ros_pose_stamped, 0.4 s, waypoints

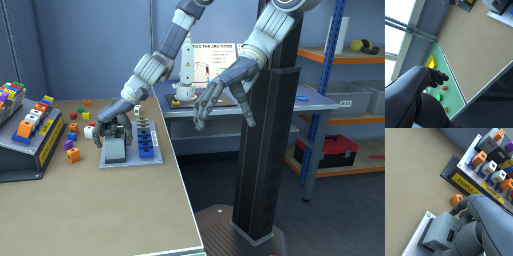R 494 -27 861, 0 1 -100, 93 -37 0, 44, tips 14 5 124, 15 86 125, 7 43 70, -10 41 60, -22 40 54. L 341 280 1004, 15 36 -92, -92 38 0, 96, tips 15 12 123, 21 -106 124, 4 -106 125, -13 -107 122, -28 -104 102. Base. Camera 727 716 1244, -52 -75 -40, -83 56 3
right_pose: {position: {x: 0.4940, y: -0.0271, z: 0.8614}, orientation: {x: -0.829, y: -0.559, z: -0.003, w: 0.004}}
right_gripper: {position: 0.0443}
right_thumb: {thumb_x: 0.0142, thumb_y: 0.0051, thumb_z: 0.1240}
right_index: {index_x: 0.0147, index_y: 0.0862, index_z: 0.1249}
right_middle: {middle_x: 0.0066, middle_y: 0.0426, middle_z: 0.0695}
right_ring: {ring_x: -0.0099, ring_y: 0.0414, ring_z: 0.0603}
right_little: {little_x: -0.0217, little_y: 0.0403, little_z: 0.0543}
left_pose: {position: {x: 0.3412, y: 0.2800, z: 1.0035}, orientation: {x: -0.544, y: 0.815, z: 0.110, w: 0.166}}
left_gripper: {position: 0.0960}
left_thumb: {thumb_x: 0.0150, thumb_y: 0.0120, thumb_z: 0.1231}
left_index: {index_x: 0.0211, index_y: -0.1057, index_z: 0.1242}
left_middle: {middle_x: 0.0040, middle_y: -0.1062, middle_z: 0.1253}
left_ring: {ring_x: -0.0125, ring_y: -0.1069, ring_z: 0.1215}
left_little: {little_x: -0.0281, little_y: -0.1044, little_z: 0.1022}
base: {forward: 0.0000, left: 0.0000, turn_left: 0.000}

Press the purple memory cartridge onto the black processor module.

right_pose: {position: {x: 0.5021, y: -0.0387, z: 0.9195}, orientation: {x: -0.802, y: -0.597, z: 0.003, w: -0.003}}
right_gripper: {position: 0.0439}
right_thumb: {thumb_x: 0.0148, thumb_y: 0.0061, thumb_z: 0.1240}
right_index: {index_x: 0.0150, index_y: 0.0865, index_z: 0.1249}
right_middle: {middle_x: 0.0066, middle_y: 0.0433, middle_z: 0.0733}
right_ring: {ring_x: -0.0099, ring_y: 0.0413, ring_z: 0.0642}
right_little: {little_x: -0.0214, little_y: 0.0395, little_z: 0.0583}
left_pose: {position: {x: 0.3413, y: 0.2801, z: 1.0033}, orientation: {x: -0.544, y: 0.815, z: 0.110, w: 0.166}}
